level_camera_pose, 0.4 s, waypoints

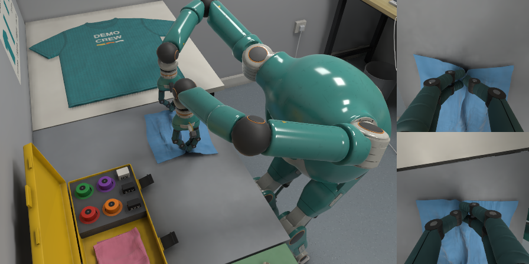R -107 872 1038, -1 100 0, 96 1 28, 0, tips 0 1 144, 12 1 145, -12 0 146. L -41 872 831, 0 100 -1, -96 0 -28, 0, tips 0 7 145, 12 -4 147, -12 -5 146. Base. Camera 1689, 0 70 72, 100 0 0
R473718509499600500596501528000t500500500i500500500m500500500 L490718458500600499404500472000t500500500i500500500m500500500 B500500500

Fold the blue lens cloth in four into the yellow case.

R473716509499600500596501528000t500494502i500503502m500504501 L490716458t500483491i500512494m500513494
